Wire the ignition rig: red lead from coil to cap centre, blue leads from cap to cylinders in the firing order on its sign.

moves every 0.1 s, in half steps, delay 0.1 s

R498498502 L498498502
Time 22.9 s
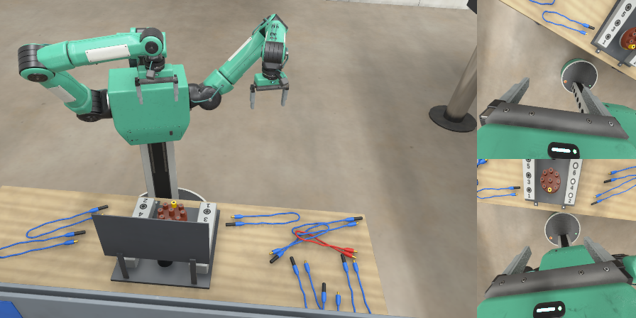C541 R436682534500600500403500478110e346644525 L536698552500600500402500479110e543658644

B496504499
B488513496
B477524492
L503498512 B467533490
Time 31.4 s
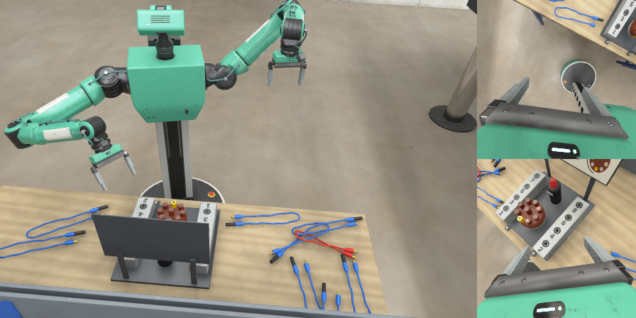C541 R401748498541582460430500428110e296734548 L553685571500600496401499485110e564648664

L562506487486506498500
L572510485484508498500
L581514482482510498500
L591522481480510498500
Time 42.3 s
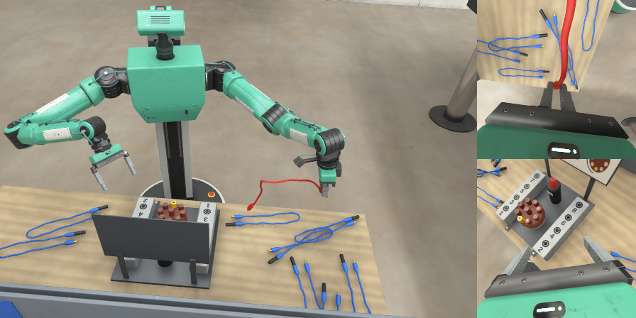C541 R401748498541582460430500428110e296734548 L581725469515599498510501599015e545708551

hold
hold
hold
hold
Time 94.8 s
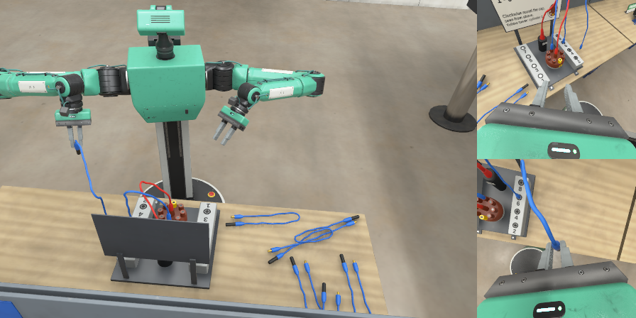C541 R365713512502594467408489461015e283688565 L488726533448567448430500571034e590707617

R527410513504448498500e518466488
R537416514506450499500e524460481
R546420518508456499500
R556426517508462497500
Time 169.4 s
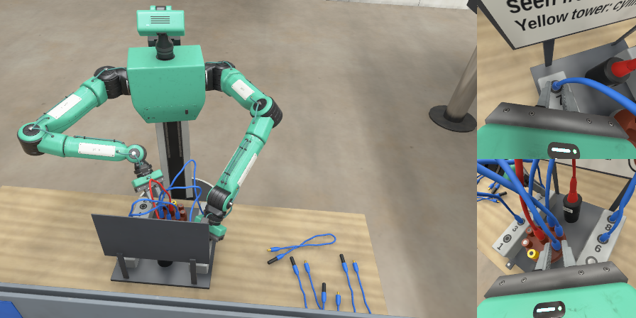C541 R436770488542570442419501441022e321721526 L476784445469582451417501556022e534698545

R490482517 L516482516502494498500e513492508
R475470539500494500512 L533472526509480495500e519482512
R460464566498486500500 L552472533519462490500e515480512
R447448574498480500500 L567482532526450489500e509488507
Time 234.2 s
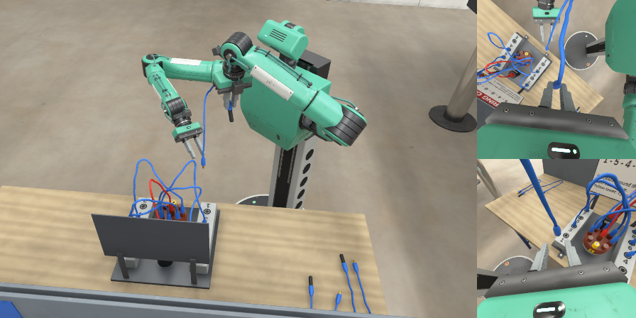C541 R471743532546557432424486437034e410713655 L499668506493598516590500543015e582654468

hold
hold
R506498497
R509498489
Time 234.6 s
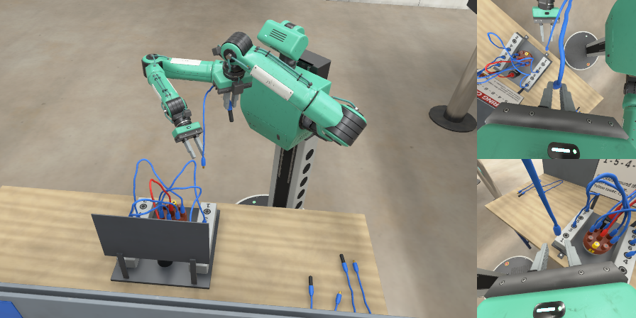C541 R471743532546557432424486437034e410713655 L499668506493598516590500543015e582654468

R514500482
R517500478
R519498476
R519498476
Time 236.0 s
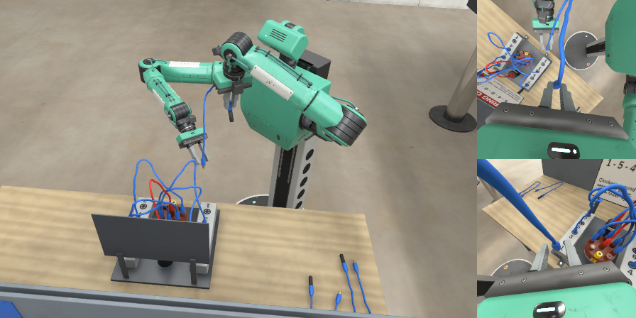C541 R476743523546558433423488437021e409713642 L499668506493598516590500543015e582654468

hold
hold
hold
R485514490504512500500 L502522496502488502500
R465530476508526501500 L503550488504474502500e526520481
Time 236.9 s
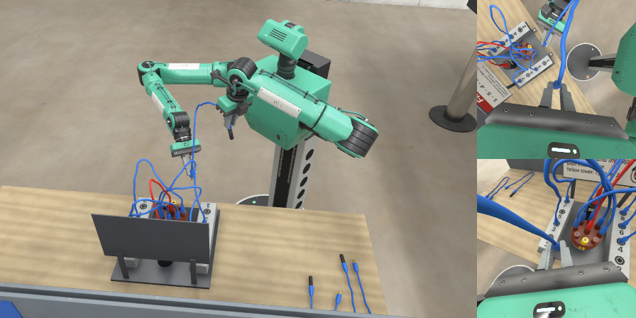C541 R463754514524565428407495464015e409713638 L500688502484597518572500569015e590660462

R463542425511538495500 L504614468507442509500e553546478
R481528425506528497500 L504614468505442511500e549546480
R495514439504516498500 L504612468503442510500e542544483
R501504458502508500500 L506612468503442510500e536540486
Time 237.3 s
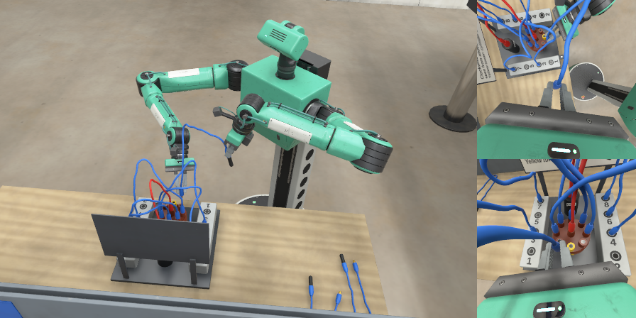C541 R456763498508570429401500488015e410718622 L500712495470595513538500592015e602670457

R502498480500504500500 L506616468503440512500e527540489
L504612466501442512500e522538488
L504612466499442512500e507536489
L500608464497442512500
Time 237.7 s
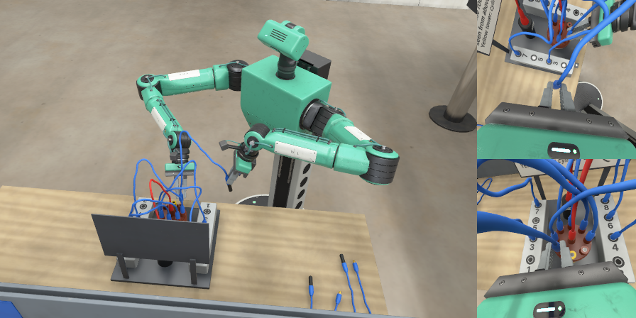C541 R456763494507571429400500491015e411718616 L501737487460591499497499600015e609678455

L490596465495440511500
R500500502 L476582467495440511500
L461566469493440511500
L451554470493440511500
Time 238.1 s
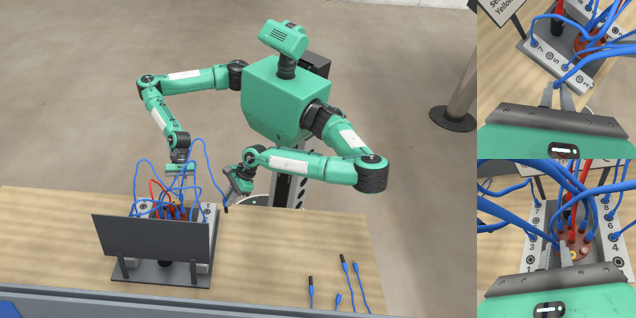C541 R456763494507571429400500490015e411718616 L498756480457588479456499590015e604685452

L444544463491442511500e400518498
L441540457491446509500e399520504
L441536451493458507500e415522506
L450530448495470505500
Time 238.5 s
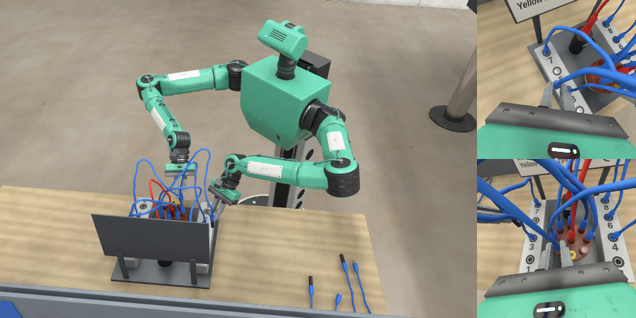C541 R456763494507571429400500490015e411718616 L486767472464584458424500566015e585689451

L465518456496482503500
L480510467498490502500
L492504483
L498498496
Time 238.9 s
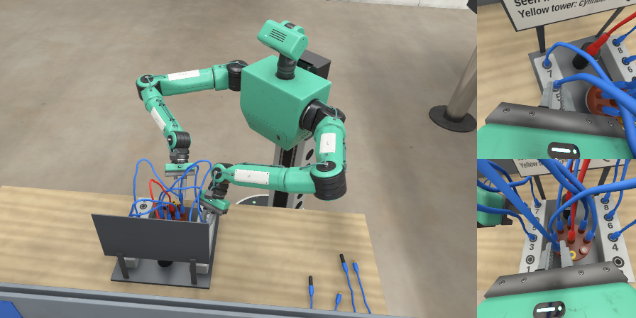C541 R456763494507571429400500490015e411718616 L479771463468582453417500556015e576693452

hold
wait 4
L500498502
hold
L500498502
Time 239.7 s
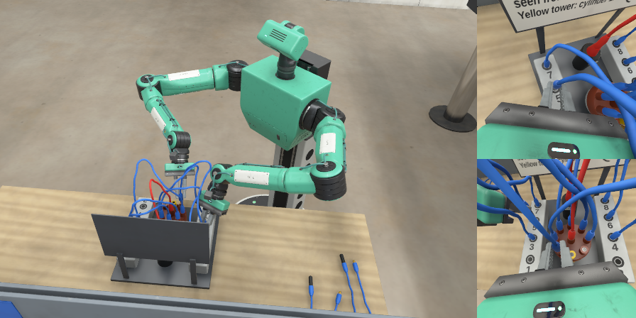C541 R456763494507571429400500490015e411718616 L478771463467582453417500556015e575693452

hold
hold
R500508502500500498500 L501510506502500498500
R498518500 L501520510
R498518498 L499520506
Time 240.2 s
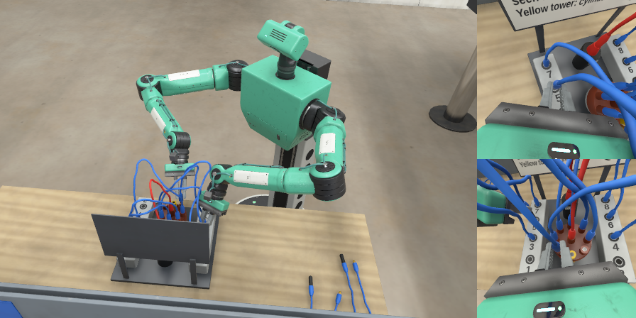C541 R456765494507571430400501490015e411720616 L478773464468583453417500556015e574695452

R500510496498500500500 L498512500
R502508498 L500508500
R502508502 L502510502e490502503
R502506504
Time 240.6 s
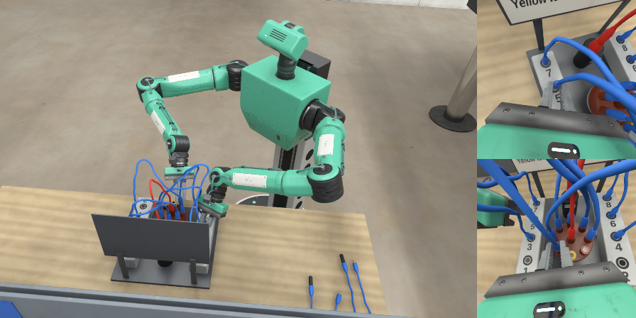C541 R455767493507570429400501490015e411721616 L478775463468583453417500556015e574696452

hold
hold
R502510502 L500504502
R502518504 L500512502
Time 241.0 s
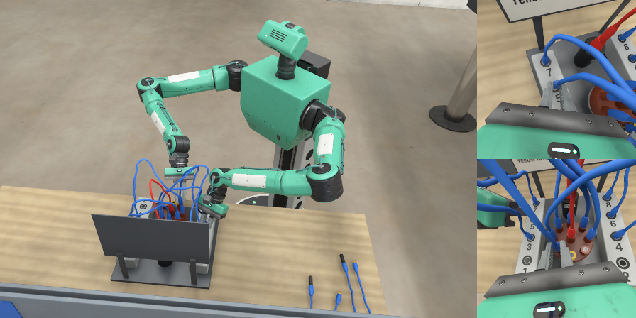C541 R455768494507570429400501490015e411722616 L478776464468583453417500556015e573695452

R502524504 L500524502
R502528504e503508494 L500530502
R503534504 L502534502
R503540504 L502544502
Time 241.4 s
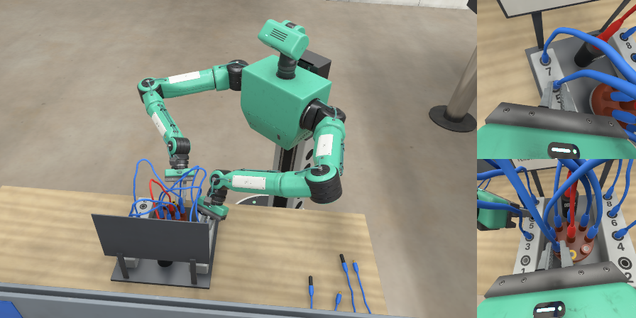C541 R455770493507568427400500491015e412723616 L478780464468582452417500556015e572698452

R502538502 L502542502504500497500
R502538500 L502550502
L500558500
R502536498 L502564502
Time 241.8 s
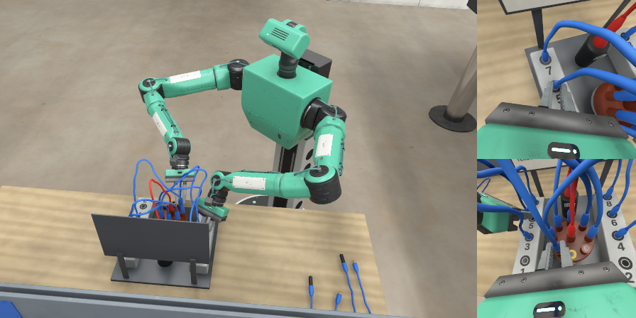C541 R455770493507568427400500491015e412724616 L478782464467580450417500556015e571700452

R502522500 L500554500
R502508502 L498544498
R502502504 L498536498
R503498504 L498534496
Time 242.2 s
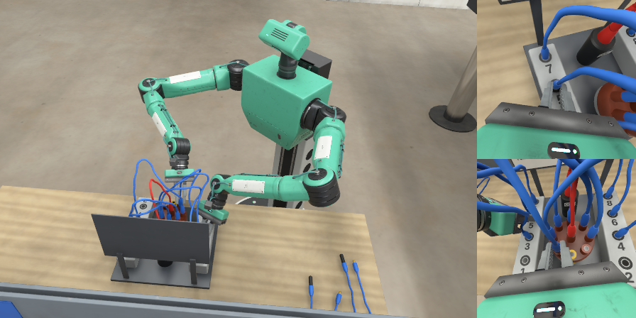C541 R455770493507569428400500491015e412723616 L478785464467581451417500556015e571702452

L500520498e498500500
L502504500e498490502
L502498502
L500494502
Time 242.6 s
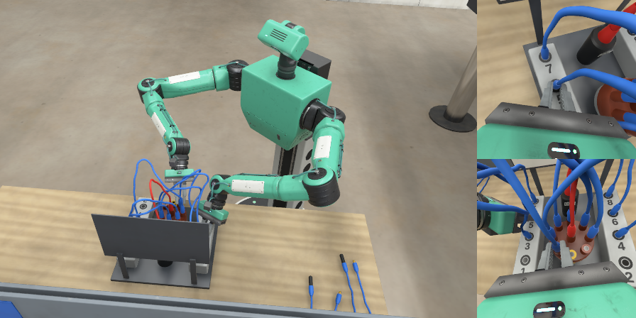C541 R455770493508570429400501490015e412723616 L478785464468582453417500556015e571701452

L500492502
hold
hold
R502498504502500500510 L500494502500498500510
R502498504502500500507 L500494502500498500507
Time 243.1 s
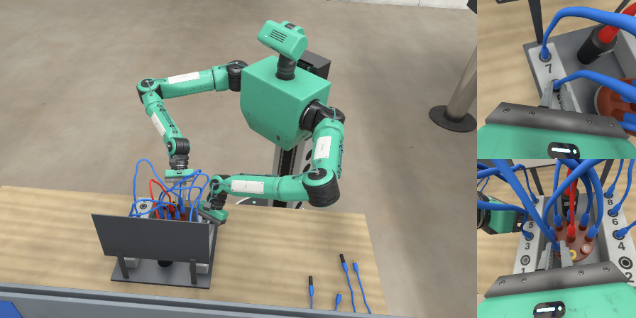C541 R455770493508570429400501490015e412723616 L478785464469583454418500557015e571700452

hold
L500498502500500500500
R499494508 L503492504
R500482520 L513480512502500498500
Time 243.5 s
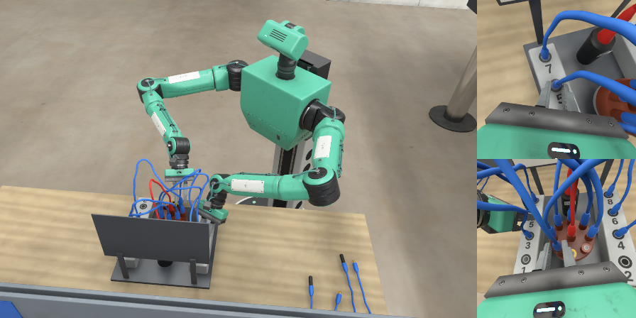C541 R455770494508570429400501490022e411722616 L478784464468583454417500556022e572700452

R496470546498498500512 L536466518507498495500
R495464576498496500500e485478575 L566460520513496492500
R493460596498496500500e487472593 L593462515520496486506e578472491
R494454600498496500500e492472602 L614474508526496483500e600476492
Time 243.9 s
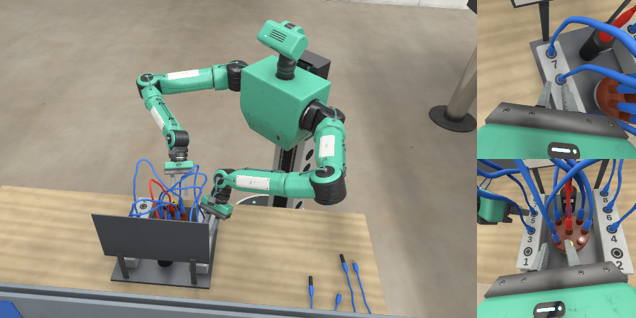C541 R454765503508570429401501489034e410719625 L485778466472586457417500555022e578696451

R495448594498496500500e498474597 L625484499530494482500
R496440584498496502500e501468593 L628490489533494480500
R495434576498496500500 L624492477533494480500
R495432574 L619498462533494480500
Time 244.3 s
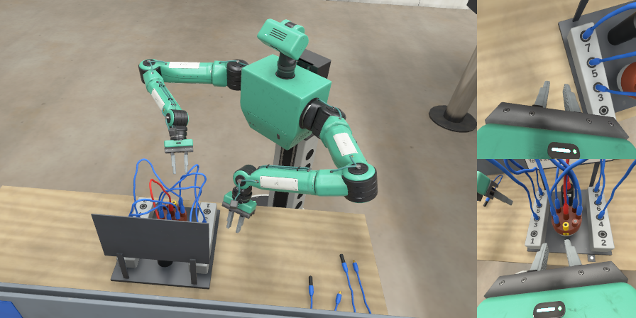C541 R453754522510568428401500487034e409713646 L509774466484595475415500552028e601693450

R495430574500498500500 L613498449532494482500
R495430574500496500500 L608502440532494482500e586518518
R495430574498496500500 L604502436530494482500e570514519
R493430574 L603502434530494483500e554518517
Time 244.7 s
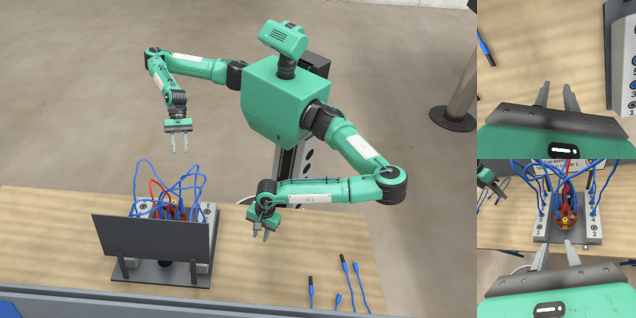C541 R452738540512568428401500484034e414706669 L535774454499600500412500548028e628698454

R494440566500498500500 L600502436530494483500e548516516
R498450552500498500500 L602502436530494483500
R500468532 L600500436530496483500
R498486514 L598500435530496485500
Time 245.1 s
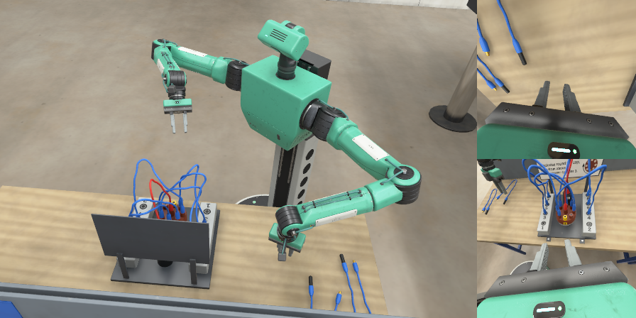C541 R452728551513567427401500483034e418705679 L554774442509598519411500545028e636701457

L596504435530494485500
L596510439528494485500e491504495
L591522445526496487500
L584536452524496489500
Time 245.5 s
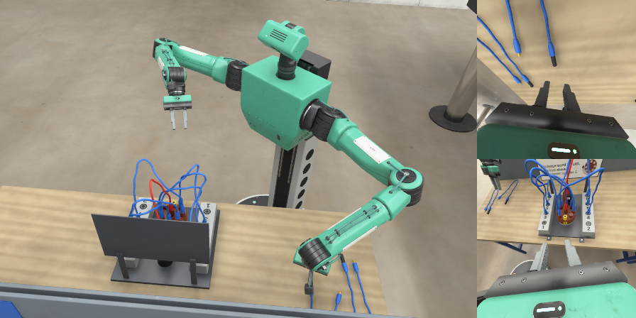C541 R451726553513567427401500483034e419704681 L576776426519588543409499541028e637704457

L577550463519496490500
L568558468517498490500
L557556475513498492500
L545544481509498495500
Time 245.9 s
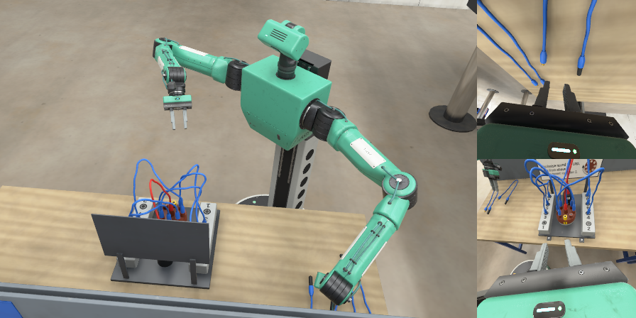C541 R451726553513567427401500483034e419705681 L592787417523579556408500538028e632709455

L527526489504500497500
L512510497
hold
L500498504500500500500
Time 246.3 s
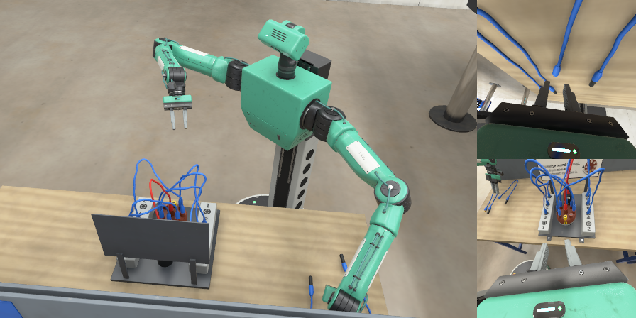C541 R451726553513567427401500483034e419705681 L597792415525577559407500538028e630711454

hold
L500498502
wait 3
R500498504
hold
hold
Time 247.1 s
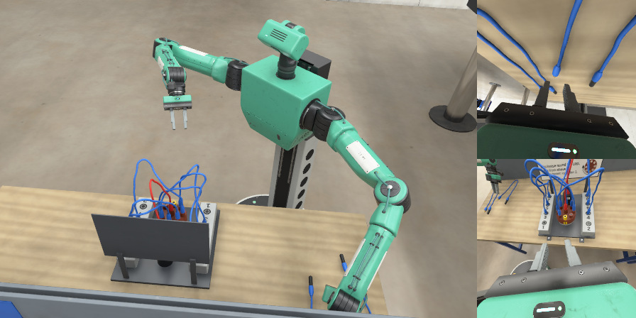C541 R451726553513567427401500483034e419705681 L597792415525577559407500538028e630711454

hold
L500504504e493498495
L502510504500502500500e490500497
L503518504500504500500e490502497
L505526505500504500500
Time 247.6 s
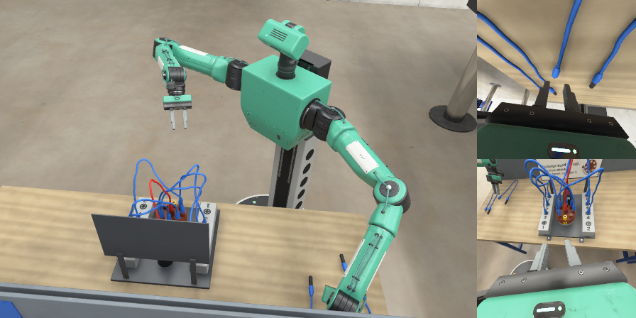C541 R451726553513567427401500483034e419704681 L597794415525577559408500539028e629711454

L503528504
L503528504500504500500
L504522502
L504516502
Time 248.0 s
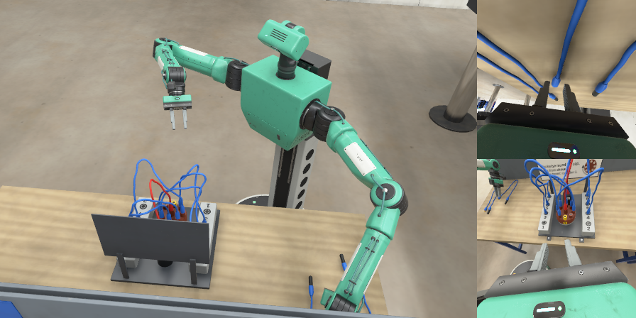C541 R451726553513567427401500483034e419705681 L598801416527576559409500542028e627713453

hold
hold
hold
L502502502498502502500
L504506502498502502472
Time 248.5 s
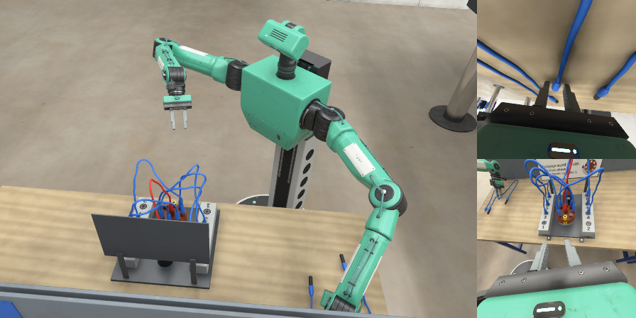C541 R451726553513567427401500483034e419705681 L598802416527576559409500541028e627714453

hold
hold
R500500504
hold
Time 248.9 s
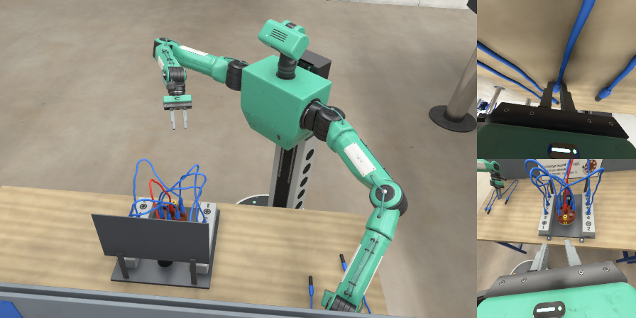C541 R451726553513567427401500483034e419705681 L599802416527577558409500542015e627714453

hold
hold
L498488504496502503500
L498474504491504505500
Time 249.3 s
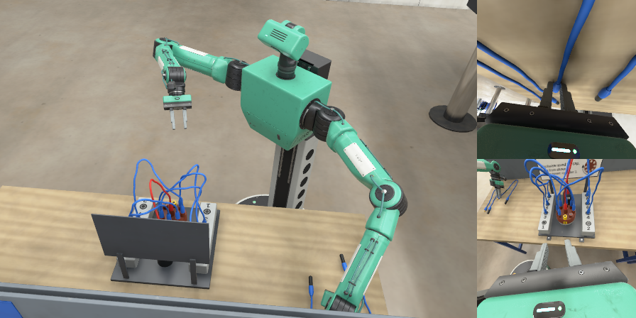C541 R451726553513567427401500483034e419705681 L599802416527577558409500542015e627714453

L497462506487506507500
L497454510485508508500
L494446513483510510500
L492438515480514512500
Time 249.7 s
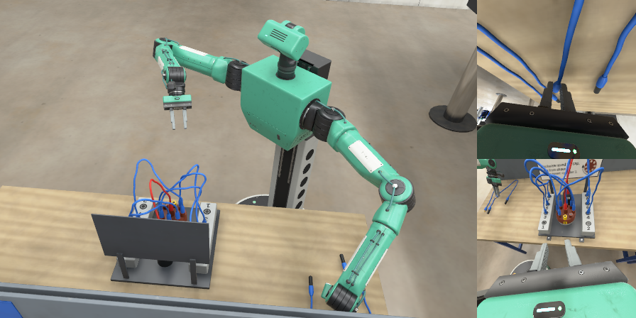C541 R451726553513567427401500483034e419705681 L598795417525584548412499547015e639709458

L488428519476518515500
L485418522474520519500
L481406528471522523500
L478396532471526525500
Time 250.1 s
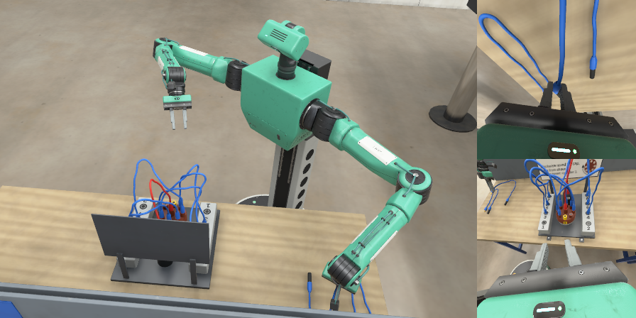C541 R451726553513567427401500483034e419705681 L595779421519594529419498559015e655708467

L475386537471532527500
L471380539470534529500
L468376545472538531500
L466374548474540531500
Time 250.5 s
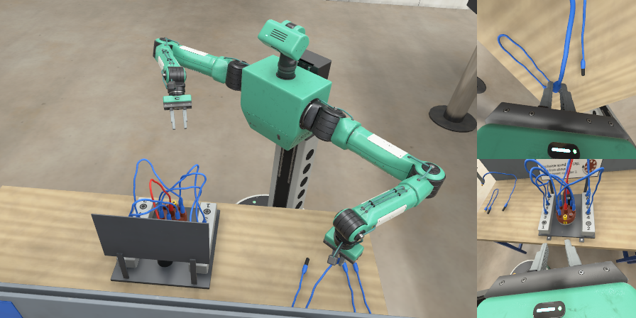C541 R451726553513567427401500483034e419705681 L590758427506600507433498574015e664711474

Re496500498 L464370552476542529500e516516516
L463368554479542528500
L461362558481544528500
L463362560485544524500
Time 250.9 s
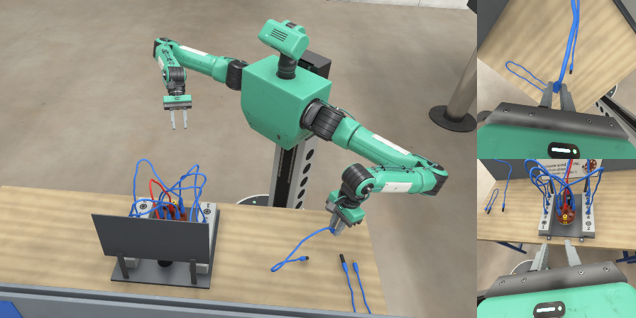C541 R451726553513567427401500483034e419705681 L582731437484598491458501591015e668714479

L462368562491542521500
L458370561494542519500
L456374563496540516500
L452382565499538512500
